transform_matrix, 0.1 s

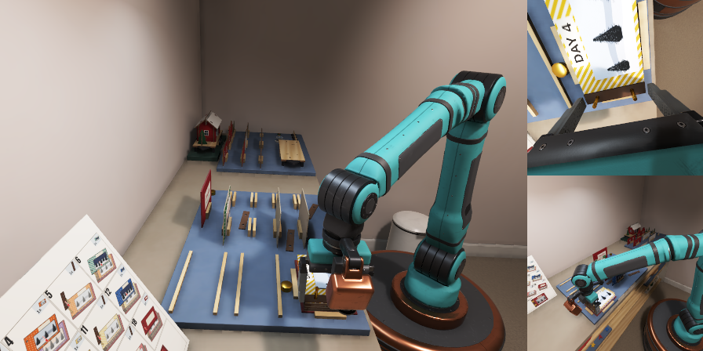R 461 -535 58, 0 0 -100, 8 100 0, 110. Base. Camera 969 -741 532, -92 10 -38, 9 99 5
matrix: -0.997 0.078 -0.001 0.461 0.078 0.997 0.002 -0.535 0.001 0.002 -1.000 0.058; gripper: 0.110
base: 0.000 0.000 0.000

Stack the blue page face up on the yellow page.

matrix: -0.997 0.078 0.000 0.458 0.078 0.997 0.001 -0.535 0.000 0.001 -1.000 0.093
